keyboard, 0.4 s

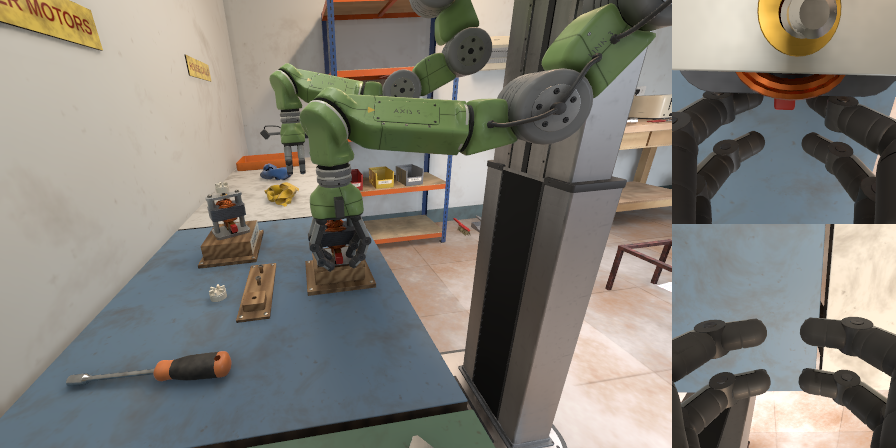R -130 193 907, 0 100 0, -13 0 99, 18, tips 18 -17 131, 18 17 130, -18 17 131, -18 -17 131. L -9 276 516, 1 100 4, 99 -1 14, 27, tips 18 22 147, 18 -22 147, -18 -21 147, -18 21 147. Base. Camera 1174, -2 37 93, 100 6 0

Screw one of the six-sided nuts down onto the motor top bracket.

L> r66 s1 k1 z17 thumb 0 3 0 index 0 -4 0 middle 0 -3 0 ring 0 4 -1
